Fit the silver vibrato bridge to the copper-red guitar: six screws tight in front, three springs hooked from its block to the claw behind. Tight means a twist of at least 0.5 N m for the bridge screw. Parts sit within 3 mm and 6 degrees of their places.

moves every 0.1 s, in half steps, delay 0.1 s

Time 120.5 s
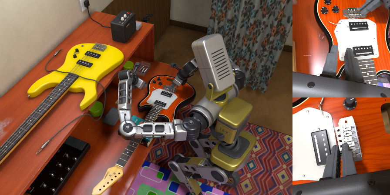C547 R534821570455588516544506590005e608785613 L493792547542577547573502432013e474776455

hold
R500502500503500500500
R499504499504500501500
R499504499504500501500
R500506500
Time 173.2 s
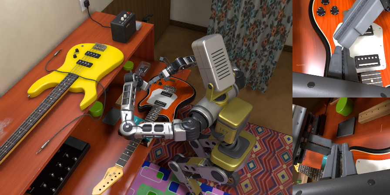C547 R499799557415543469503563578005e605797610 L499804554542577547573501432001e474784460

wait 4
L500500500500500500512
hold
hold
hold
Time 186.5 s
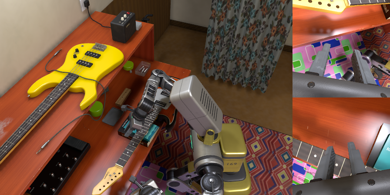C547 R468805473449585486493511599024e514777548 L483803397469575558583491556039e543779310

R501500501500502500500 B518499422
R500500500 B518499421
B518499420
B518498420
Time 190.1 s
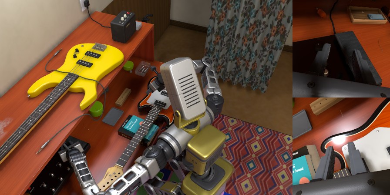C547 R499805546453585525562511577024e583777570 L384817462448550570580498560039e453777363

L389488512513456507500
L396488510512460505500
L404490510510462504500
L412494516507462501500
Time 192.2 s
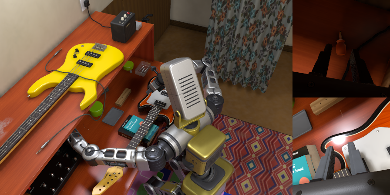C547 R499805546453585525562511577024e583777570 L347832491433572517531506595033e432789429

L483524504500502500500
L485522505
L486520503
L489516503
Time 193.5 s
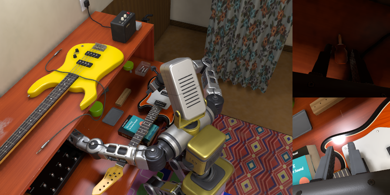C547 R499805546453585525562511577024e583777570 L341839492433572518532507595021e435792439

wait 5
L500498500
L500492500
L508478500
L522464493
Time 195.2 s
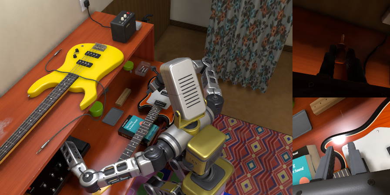C547 R499805546453585525562512577024e583777570 L348817471419545537539494592019e436789392

L573492486500542506500
L589504498494548500500
L592506500493548499500
L581504501494542500500
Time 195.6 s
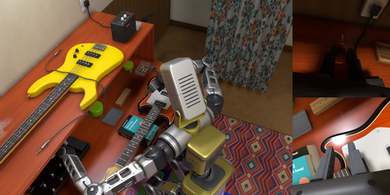C547 R499805546453585525562512577024e583777570 L363815466431539561564495576019e444783375

L569506501494536500500
L564504502494534500500
L567504501494534500500
L572504501494536500500
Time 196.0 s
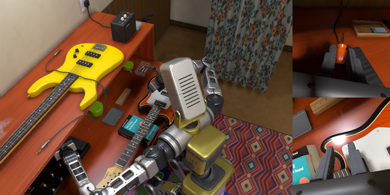C547 R499805546453585525562511577024e583777570 L379815466450542576583498556019e449780367

L575504498494538500500
L581502498494542500500
L591504499494546500500
L600506497493552499500
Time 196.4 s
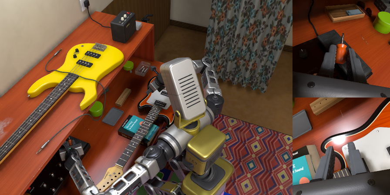C547 R499805546453585525562511577024e583777570 L393816465469545584594500534019e454777363

L612506494491556498500
L608518483486556501500
L592538468478554504500
L573558453469552507500
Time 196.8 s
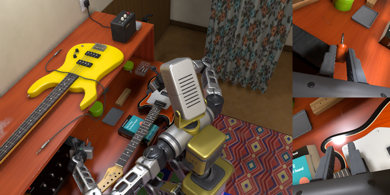C547 R499805546453585525562511577024e583777570 L418818464507552585600501492019e457776360

L558572442464548510500
L542570449469536510500
L523558469482520505500
L509542487
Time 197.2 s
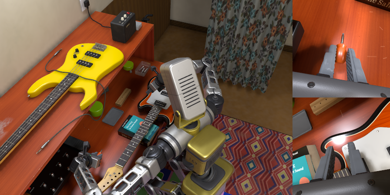C547 R499805546453585525562511577024e583777570 L432832453529570565591501459019e457776360

L501528496
L499514499
L499506501
L500502500
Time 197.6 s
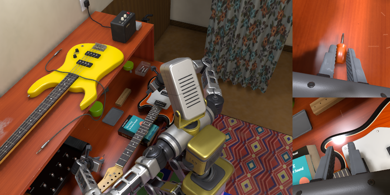C547 R499805546453585525562511577024e583777570 L433838451531572562590500456019e456776361

hold
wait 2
L500502500
L499504501
L499506501
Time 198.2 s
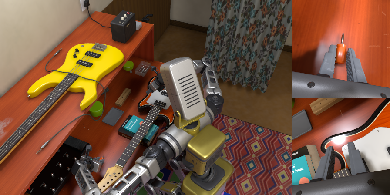C547 R499805546453585525562511577024e583777570 L433839451530572562590500456019e455776361

L500504500
hold
hold
hold
L501502499500500500511
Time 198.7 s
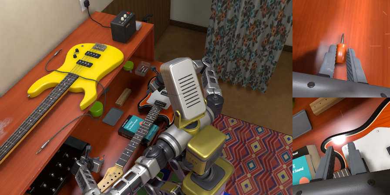C547 R499805546453585525562511577024e583777570 L433839451530572563590500456019e455776361

hold
hold
L499498501
hold
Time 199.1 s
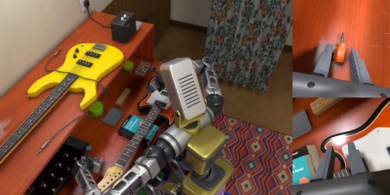C547 R499805546453585525562511577024e583777570 L433840451530572563590500456030e455776361

hold
L501500501494500503500
L502500504487500505500
L503498508481500509500
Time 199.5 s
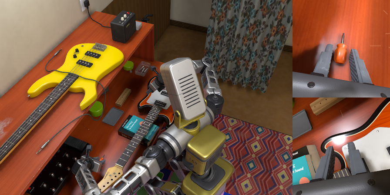C547 R499805546453585525562511577024e583777570 L433839452529574560590500456030e455776361

L506496511471500514500
L508498512465500517500
L505500513464500519500
L505502513464500519500
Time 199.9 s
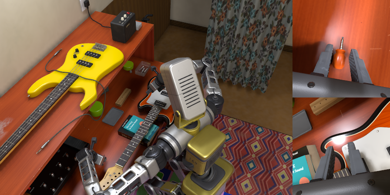C547 R499805546453585525562511577024e583777570 L434839454521588542590500456030e452778365

L505504513465500517500
L503504511468500517500e462512550
L505506510472500515500e467506548
L503504508479500511500
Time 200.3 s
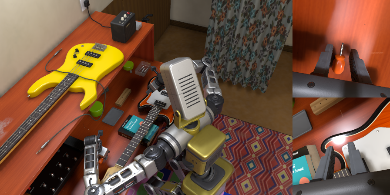C547 R499805546453585525562511577024e583777570 L435840457509598519590501456030e444782374

L502504504486500506500
L501502501493500502500
L501502501497500500500
hold
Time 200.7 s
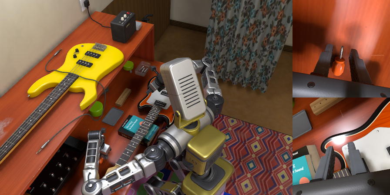C547 R499805546453585525562511577024e583777570 L435840457505599510590500456030e440783380

L500500500
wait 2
L500502500500496500500
L501504499500492500500
L501504499
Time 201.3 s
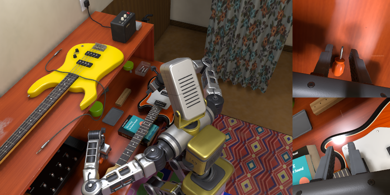C547 R499805546453585525562511577024e583777570 L435841458505599509590500457030e440783381

L500502500
hold
hold
R500500500500500500510 L500500500500500500470
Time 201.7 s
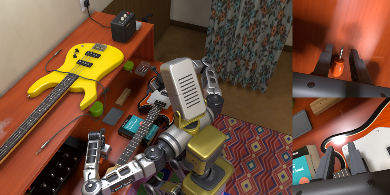C547 R499805546453585525562511577024e583777570 L435841457504599510591500459030e440783380

hold
hold
hold
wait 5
L500492500
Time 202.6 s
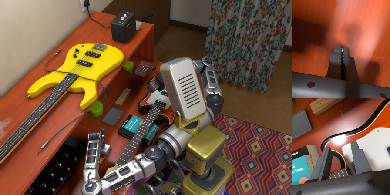C547 R499805546453585525562511577034e583777570 L435841457504599510591500459003e440783380

L501480501
L504460504
L509444508500498500500
L519432512499488499500
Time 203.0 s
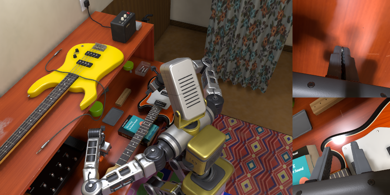C547 R499805546453585525562511577034e583777570 L436835458504599510591500459003e440782381

L529426516497476497500
L545428519497456494500
R500498500499500501500 L556434522497440492500
R503490494492500506500 L561438526497434489500
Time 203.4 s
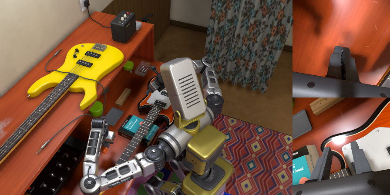C547 R499805546453585525562511577034e583777570 L442821461504599509597498477003e438780385

R504482490483500509500 L561442531495432487500
R505480488481500509500 L561448537495432485500e483476557
R505478488479500511500 L563454541495432482500e486472560
R506474484475500512500 L563460550495434479500e487476564
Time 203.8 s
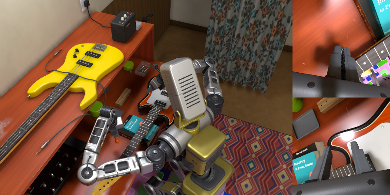C547 R500801544448584515561524575034e587778570 L457807469509599510594488533003e434775396

R508470483472500512500 L562466557493434478500e490476567
R506472484475500512500 L561476564493436475500
R505474486476500511500 L558480570492436473500
R506472484474500511500 L556484576490438472500
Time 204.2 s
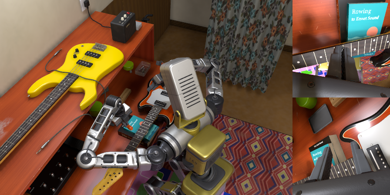C547 R501795541440580499558544569034e594779569 L471800482521597512564477574003e431770411

R508470483471500511500 L553486578489438471500
R506472484473500508500 L550488581489438471500
R507474487475498507500 L547486582489436474500
R508472486473498508500 L543484580488436475500
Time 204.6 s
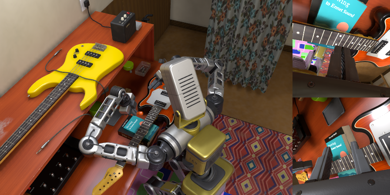C547 R503789537435574484555561558034e599780568 L482797500535592517518476595003e432768426

R509468484471498508500 L540482580486438477500
R508470483472498507500 L534482575489440479500
R507474487476498505500 L530482568489444482500
R507476487479498505500 L527480560491450483500
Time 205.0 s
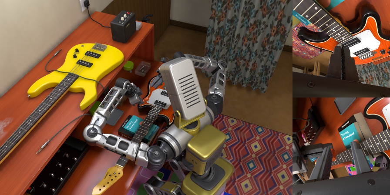C547 R505782534432566468550574545034e603781567 L490794516540588526470486594003e436764439

R507478490480498504500 L522482550492458485500
R504486493487498502500 L513490531495476490500
L503496511500492497500
hold
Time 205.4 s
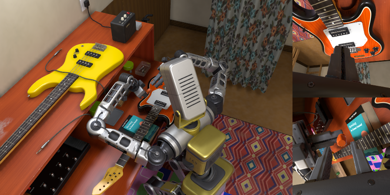C547 R506779532431560460548580536034e605782567 L494791525541586531447494585003e439761446

hold
hold
R491510495
R480518490499500501500
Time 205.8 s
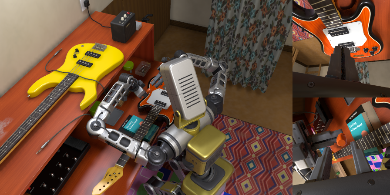C547 R505779532431560460548580536034e605782567 L494790525540586532446494584003e439761446

R475524485
R475522485
R478520488500498500500
R483516489
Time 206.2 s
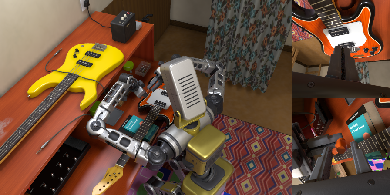C547 R500784529430559459547580536034e601784568 L494790525540586532446494584003e439761446

R486512492
R488510492
R491508495
R493506496
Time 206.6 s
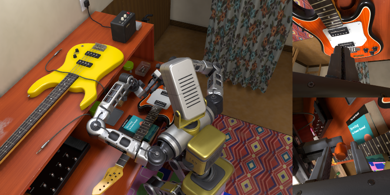C547 R497786527431559459547580536034e598785568 L494790525540586532446494584003e439761446

R494504497
hold
R499502499
hold
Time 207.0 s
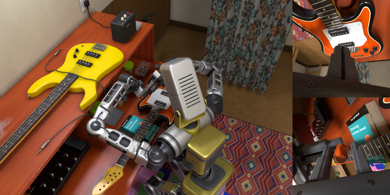C547 R496787526431559459547580536034e597785568 L494790525540586532446494584003e439761446

R500500500
hold
R500500500500500500466
R500500500
hold
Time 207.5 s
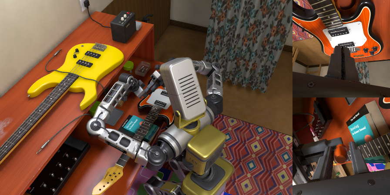C547 R496787526431559459547580536017e597785568 L494790525540586532446494584003e439761446

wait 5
L500500500500500500521
hold
hold
hold
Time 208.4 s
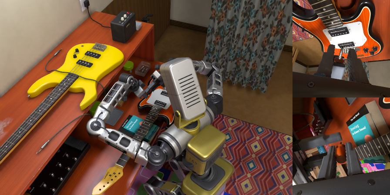C547 R496787526431559459547580536017e597785568 L494790525540586532446494584024e439761446

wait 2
L499496499
L496490496
L491482492
L487474491
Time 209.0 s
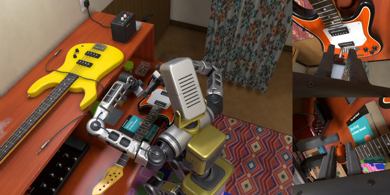C547 R496787526431559459547580536017e597785568 L493789525540586532447494584024e439760445

L485470489
L487470488
L487474491
L491482495
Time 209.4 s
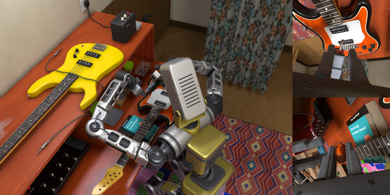C547 R496787526431559459547580536017e597785568 L490783522540586532446494584024e439758443

L497490497
L499496499
hold
hold
hold
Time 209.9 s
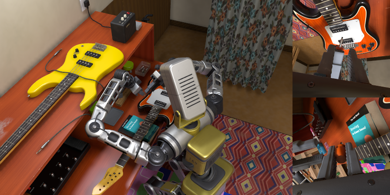C547 R496787526431559459547580536017e597785568 L489781522540586532446494584024e439757442

B500500502
B499500509
B499500518
B499500527
B498500536
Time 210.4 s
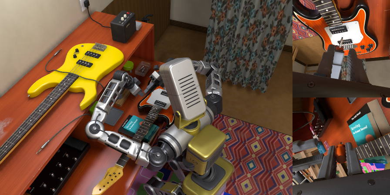C547 R494787525432559457546580537017e594785569 L488781520540586533444494583024e439757439

R499500499 L499500499 B498500544
B497500552
B497500559
B497500565
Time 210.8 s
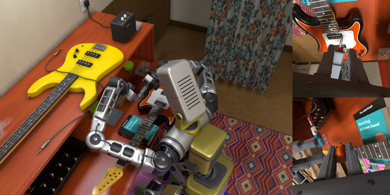C547 R487787517437559450542580542017e578785573 L480781512536586537436494576024e442757423

B497500570
B496499574
B496499577
L501500499 B496500580
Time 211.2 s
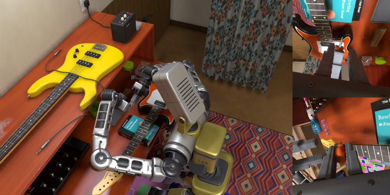C547 R473787499450559436531580551017e552785574 L469781492526586544420494559024e450757399

R499500499 B496500581
B496500580
B496500579
B496500577
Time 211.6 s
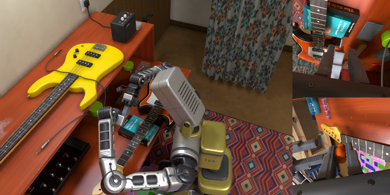C547 R465787476467559426518580557017e522785569 L462781469515586549408494538024e466757374

B496499573
B497499568
B497500563
B497500557
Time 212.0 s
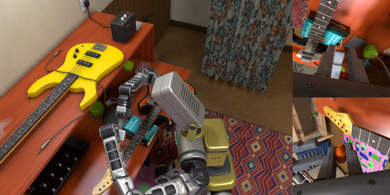C547 R462787455485559421505580559017e497785558 L461781447503586552402494516024e486757356

L500500500 B498500549
R500500503 B498500541
B498500533
B499500525
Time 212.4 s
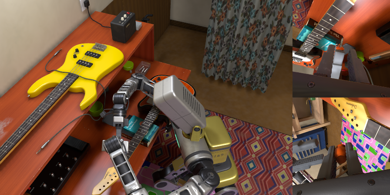C547 R462787441496559420496580559017e481785547 L462781433496586551400494502024e502757346

L500500503 B500500515
R500500503 B499500506
B493500503
B483500505
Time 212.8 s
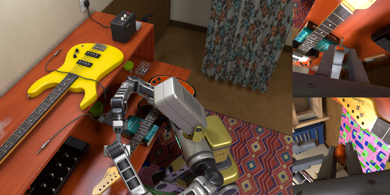C547 R463787435501559419492580559017e477785543 L464781427493586551400494496024e507757343

B471500510
B460499514
B451499517
B444499519
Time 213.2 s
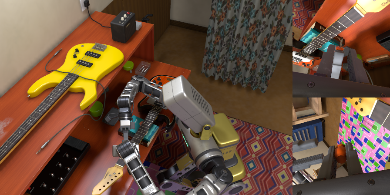C547 R474787436503559419491580559017e485785544 L475781427491586551400494493024e521757345

B439499521
B436499522
R500500500 L500500500 B435499522
B437499521
